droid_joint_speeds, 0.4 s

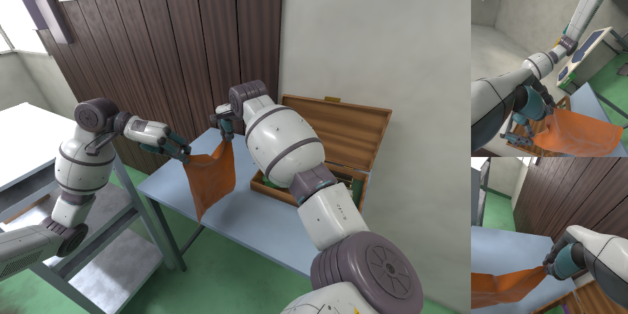R joints 99 23 -63 85 72 -62 4, 839 104 1124, 10 15 -98, 59 78 19, 0, tips 19 49 153, 31 61 155, 4 58 153. L joints 57 30 -5 124 82 -83 -38, 628 116 1171, 42 -39 -82, -6 89 -45, 0, tips 20 -55 152, 30 -66 155, 5 -57 153. Torso joints 476. Base. Camera 289 -304 1554, 65 45 -61, 52 -85 -8

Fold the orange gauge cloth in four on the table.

[0.13, -0.04, -0.12, 0.07, -0.19, -0.11, -0.08, 1.00, 0.000, 0.000, 0.000, 0.000, 0.000, 0.000, 0.000, 0.000, 0.000, -0.22, -0.05, 0.10, 0.12, -0.06, 0.10, 0.05, 1.00, 0.000, 0.000, 0.000, 0.000, 0.000, 0.000, 0.000, 0.000, 0.000, 0.000, 0.000, 0.000, 0.000]
